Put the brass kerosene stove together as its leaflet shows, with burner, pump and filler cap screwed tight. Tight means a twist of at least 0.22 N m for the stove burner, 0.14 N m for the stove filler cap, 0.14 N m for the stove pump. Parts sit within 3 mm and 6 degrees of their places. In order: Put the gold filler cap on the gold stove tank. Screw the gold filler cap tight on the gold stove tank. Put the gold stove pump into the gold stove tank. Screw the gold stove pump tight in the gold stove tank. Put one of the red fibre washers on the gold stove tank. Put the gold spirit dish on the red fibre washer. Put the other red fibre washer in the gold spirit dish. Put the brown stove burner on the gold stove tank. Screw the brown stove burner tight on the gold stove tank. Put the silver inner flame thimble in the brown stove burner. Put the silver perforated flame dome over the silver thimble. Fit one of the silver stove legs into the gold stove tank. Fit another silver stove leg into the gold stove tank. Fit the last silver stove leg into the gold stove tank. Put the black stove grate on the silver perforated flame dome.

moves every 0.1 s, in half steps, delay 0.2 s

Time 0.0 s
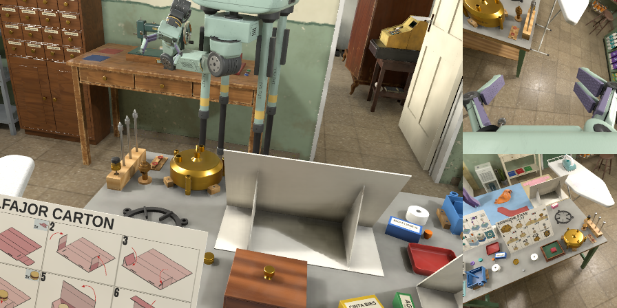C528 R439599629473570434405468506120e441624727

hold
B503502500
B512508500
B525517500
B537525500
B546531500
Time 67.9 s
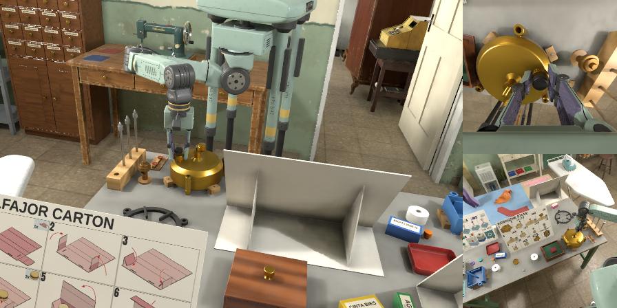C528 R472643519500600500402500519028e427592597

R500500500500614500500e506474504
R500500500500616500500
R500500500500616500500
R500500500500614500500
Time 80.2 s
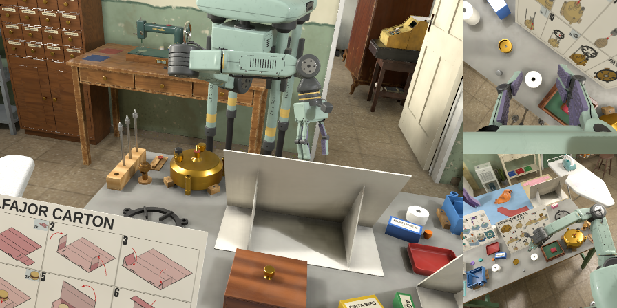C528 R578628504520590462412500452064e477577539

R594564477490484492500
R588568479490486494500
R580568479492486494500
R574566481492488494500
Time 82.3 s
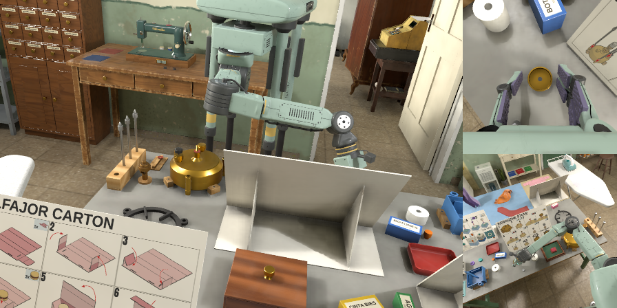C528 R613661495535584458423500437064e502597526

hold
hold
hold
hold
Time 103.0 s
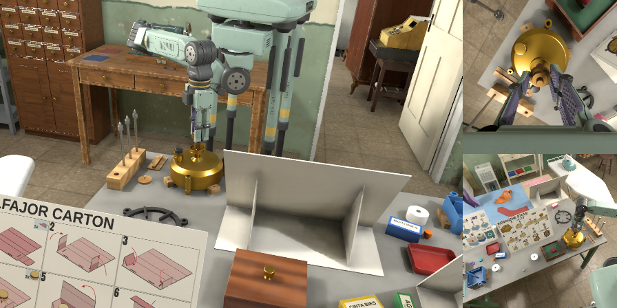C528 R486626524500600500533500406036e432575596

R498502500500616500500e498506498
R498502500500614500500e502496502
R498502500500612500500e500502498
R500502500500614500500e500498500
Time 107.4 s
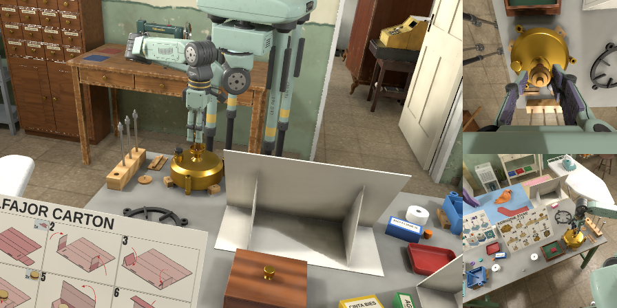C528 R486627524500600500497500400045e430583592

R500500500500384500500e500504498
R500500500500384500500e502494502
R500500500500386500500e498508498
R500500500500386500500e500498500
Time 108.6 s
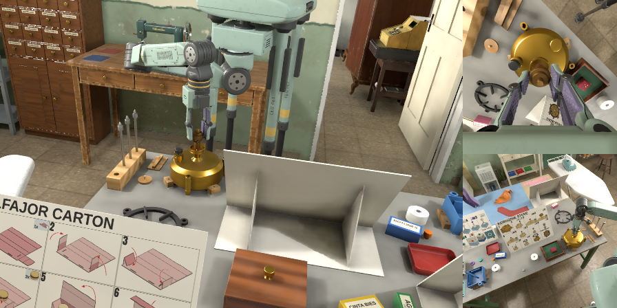C528 R486626524500600500592500539037e429588590

R498500500500616500500
R498500500500620500500e514444522
R498500500500616500500
R498500500500618500500e510470510
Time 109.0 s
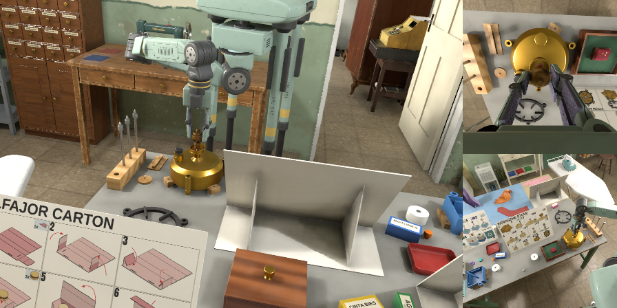C528 R486627524500600500593500464036e431579594

R498500500500616500500e504492502
R498500500502620500500e500500500
R498500500502618500500e500504496
R498500500502616500500e500500498
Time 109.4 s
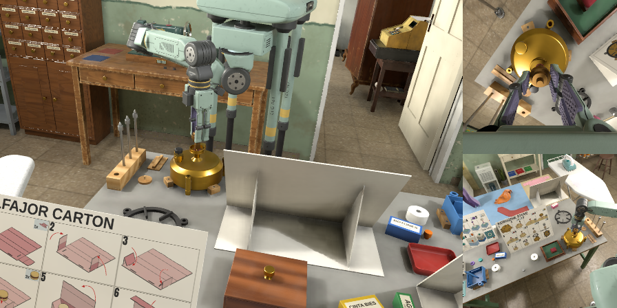C528 R486627524500600500536500407036e432575596

R498500500502616500500e498504498
R498500500502614500500e504492500
R498500500502616500500e502500496
R498500500502618500500e502498498
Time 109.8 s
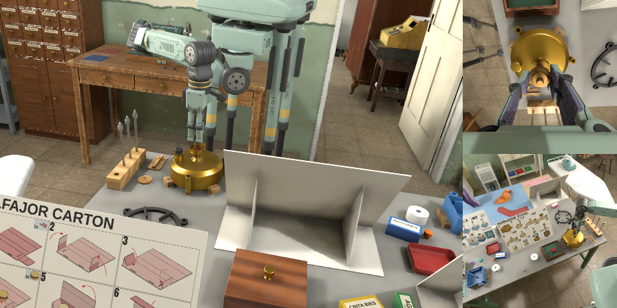C528 R486627524500600499456500410036e432575596

R498500500502618500500e500502496
R498500500502618500500e498506496
R498500500502616500500e500500498
R498500500500618498500e500498502
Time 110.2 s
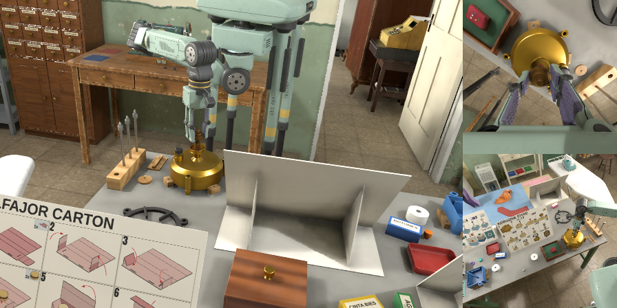C528 R486627524500600500404500471036e432575596

R498500500500618498500e502494504
R498500500500616498500e498506500
R498500500500618498500e498504502
R498500500500618500500e498506498
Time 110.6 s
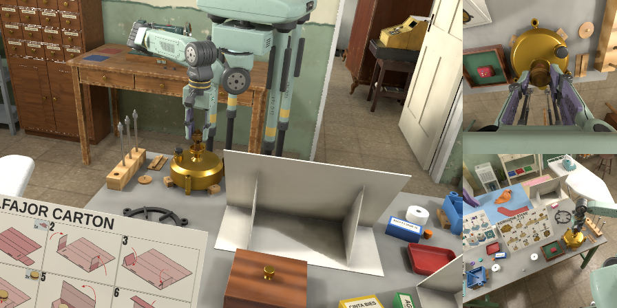C528 R486627524500600500414500550036e432575596

R498500500500618500500e500496504
R498500500500616500500e500498504
R498500500500616500500e506484508
R498500500500616500500e502492506
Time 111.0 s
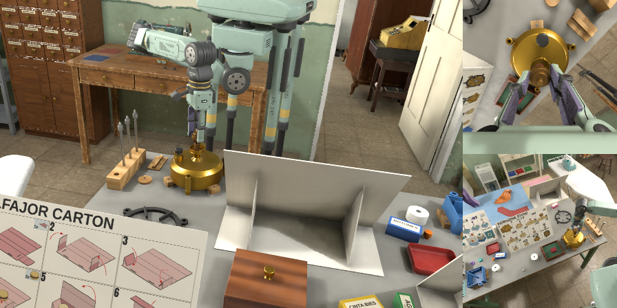C528 R486627524500600500480500598036e432574596

R498500500500610500500e504488506
R498500500500570500500
R498500500500528500500
hold
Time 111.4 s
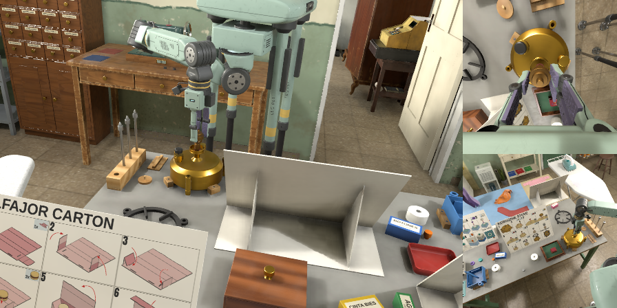C528 R486627524500600500554500584036e433572597

hold
R498500500500502502510
R498500500500496502509
R500500500500456500500
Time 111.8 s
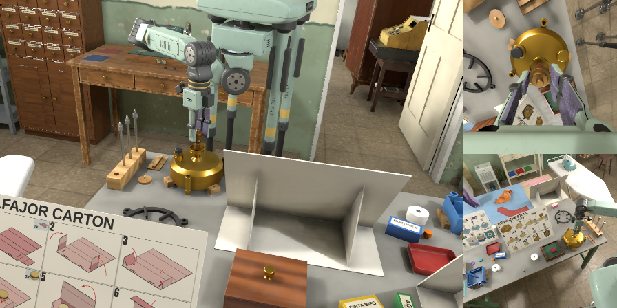C528 R486627524500600500558500581036e433571597

R500500500500412498500
R500502500500388500500e482556480
R500502500500382500500
R502502500500382500500
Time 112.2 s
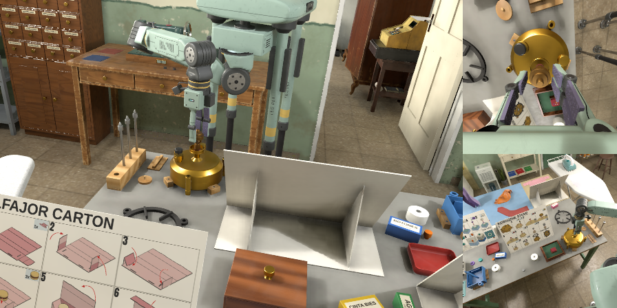C528 R485627524500600500523500597045e431578595

R500500500500384500500e496516494
R500500502500382500500e500502498
R500498500500384500500e500494502
R500500500500382500500e498506498
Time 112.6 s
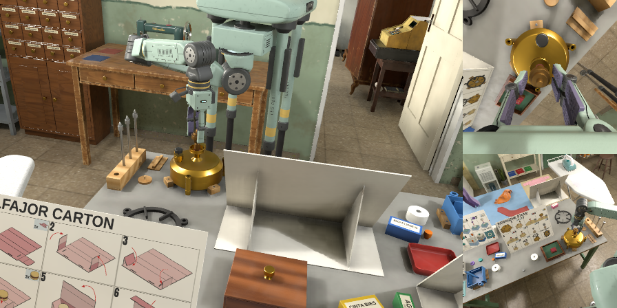C528 R486627524500600500435500576045e430583593

R500500500498384500500e500500502
R502500500500382500500e500506496
R500500500500384500500e502496500
R500500500500382500500e502492502
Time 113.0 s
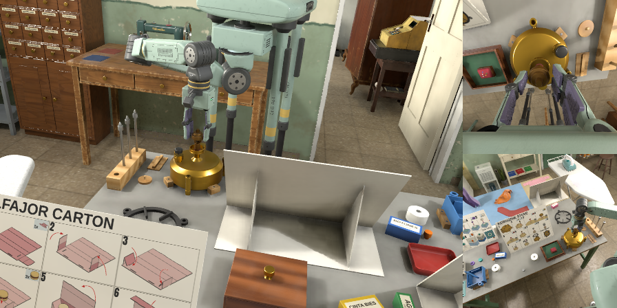C528 R486627524500600500401500514045e430584592

R500500500500384500500e500496502
R500500500500382500500e500498500
R500500500500382500500e500504498
R500500500500382500500e500500500
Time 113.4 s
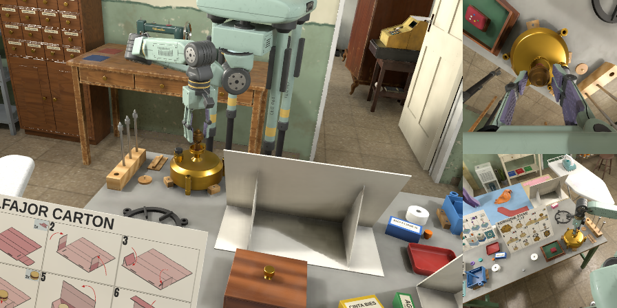C528 R486627524500600500422500437045e430583592

R500500500500384500500e498504500
R500500500500384500500e500498502
R500500500500384500500e500504498
R500500500500382500500e500500500
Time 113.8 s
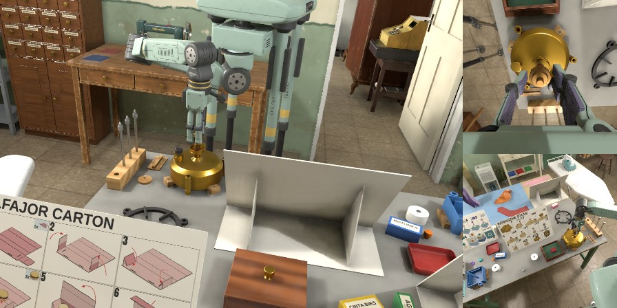C528 R486627524500600500494500400045e430584592

R500500500500382500500e500502498
R500500500500382500500e502490504
R500500500500380500500e500502500
R500500500500384500500e500496502
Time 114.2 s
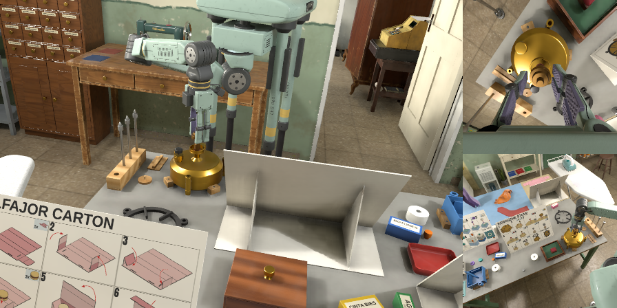C528 R486627524500600500570500429045e430584593

R500500500500384500500e498510496
R500500500500382500500
R500500500500392500481
R500500500500432500500
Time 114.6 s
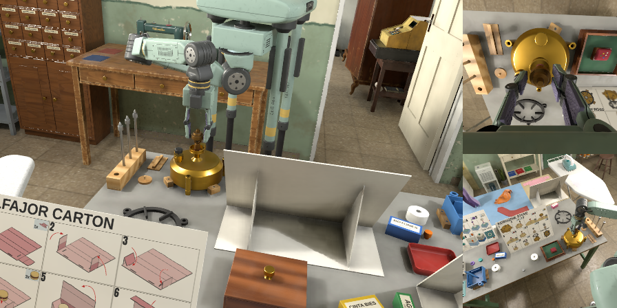C528 R486627524500600500600500504045e429586592

R500500500500484500500
R500500500500544502500e504474508
R500500500500590502500
R500500500500610500500
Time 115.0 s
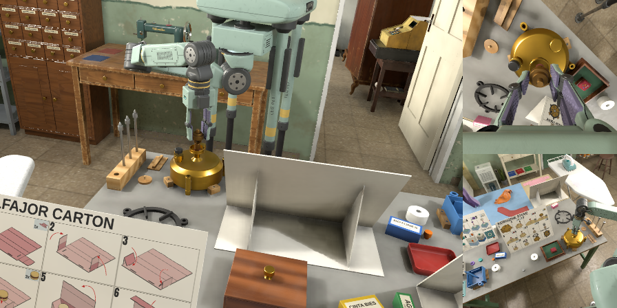C528 R486627524500600500592500538037e429588591

R498500500500614500500
R498500500500618500500e514444522
R498500500500618500500e514452518
R498500500500616502500e508476508
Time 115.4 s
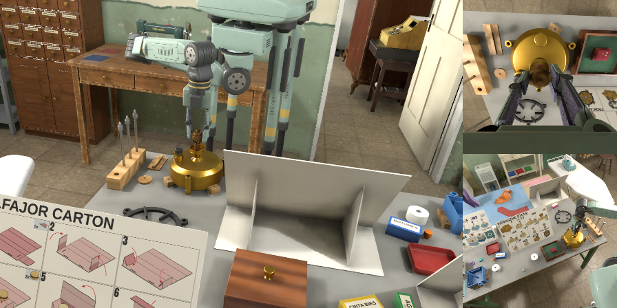C528 R486627524500600500593500463036e431579595

R498500500500616502500e506486502
R498500500500618500500e502494502
R498500500502618500500e500502496
R498500500502618500500e500500498
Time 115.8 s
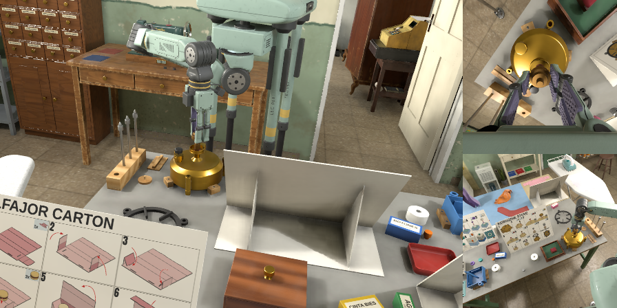C528 R486627524500600500536500407036e432575596

R498500500502618500500e498506496
R498500500502616500500e502494500
R498500500502618500500e500500498
R498500500502618500500e502498500
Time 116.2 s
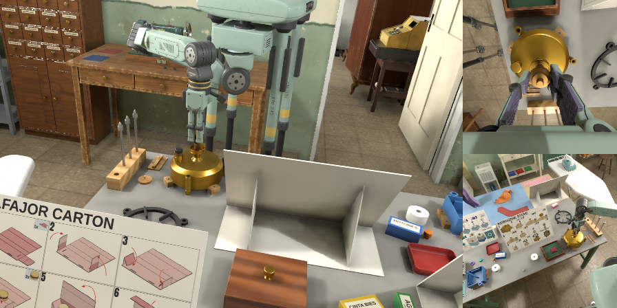C528 R486627524500600500456500410036e432575596

R498500502502618500500e500504498
R498500502502616500500e498506498
R498500502502614500500e500500498
R498500502502614500500e500500500
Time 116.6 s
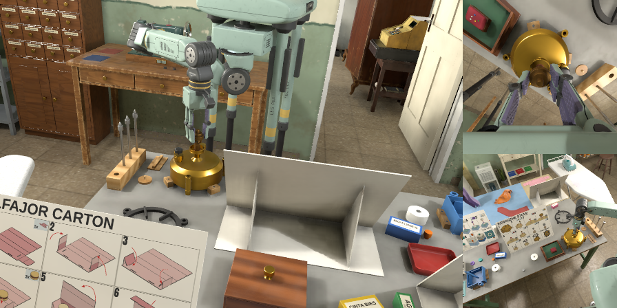C528 R486627523500600499404500473036e432575596

R498500502500618500500e500496504
R498500502500618500500e498506498
R498500502500618498500e498502502
R498500502500618498500e498504502
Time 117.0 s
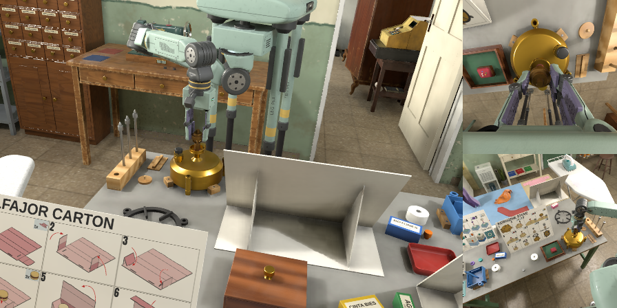C528 R486627523500600500414500551036e432575596

R500500502500618500500e502494504
R500500502500616500500e500500502
R500500502500618500500e504484508
R500500502500616500500e502492504
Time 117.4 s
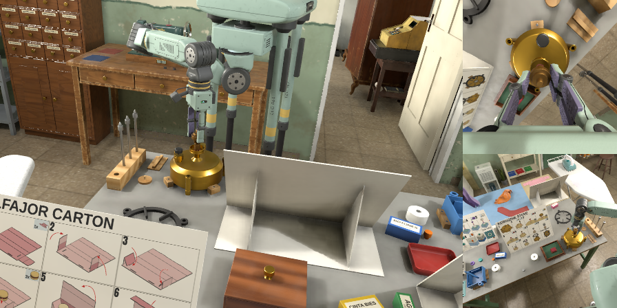C528 R486627524500600500480500598036e432575596

R500500500500608500500e504488506
R500500500500570500500
R500500500500528500500
hold
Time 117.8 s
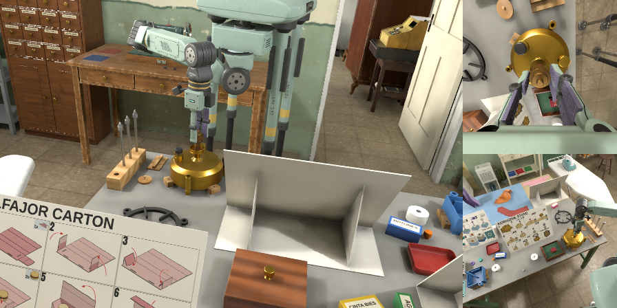C528 R486627524500600500554500584036e433572597

hold
R500500500500502500510
R500500500500496500509
R500500500500458500500
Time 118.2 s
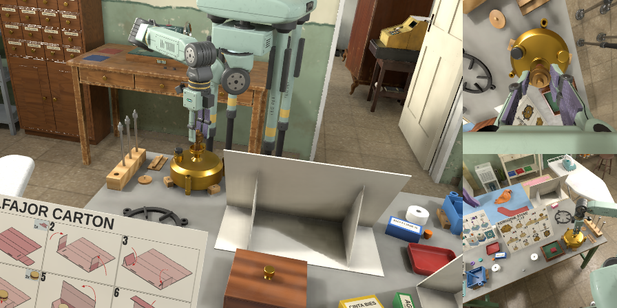C528 R486627524500600500558500581036e433571597

R500500500500412500500e484544484
R500500500500388500500
R500500500500382500500
R500502500500382500500
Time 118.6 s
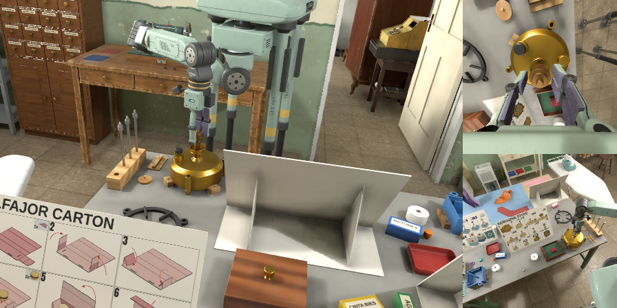C528 R486627524500600500523500597045e431578595

R500500500500384500500e496520492
R500500500500386500500e500506496
R500500500500384500500e502496500
R500500500500384500500e500502498
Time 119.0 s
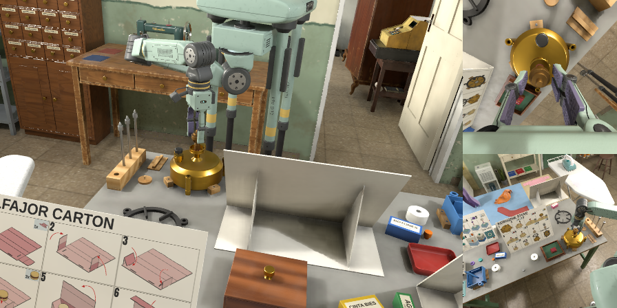C528 R486627524500600500443500582045e430584593

R500500500500382500500e500496502
R500500500500382500500e498506498
R500500500500384500500e500500500
R500500500500384500500e498504500
